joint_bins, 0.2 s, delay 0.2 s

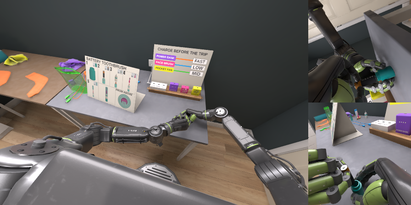R joints 37 31 -50 70 109 -62 -23, 442 -67 21, -54 55 -64, 71 71 1, 18, tips 15 29 124, 24 61 126, 7 62 126, -10 43 56, -22 42 51. L joints 28 26 -76 108 -37 -33 -2, 444 -61 79, 95 -9 -29, 7 99 -8, 3, tips 17 -33 107, 18 -58 108, 6 -44 68, -10 -41 60, -22 -40 55. Torso joints 457. Base. Camera 95 20 619, 59 17 -79, 27 -96 0

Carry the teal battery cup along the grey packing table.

128 128 128 127 128 128 127 9 128 128 128 128 128 128 128 128 128 128 128 128 128 128 128 131 127 126 127 132 126 126 0 128 128 128 128 128 128 128 128 128 128 128 128 128 128 128 128 128 128 128
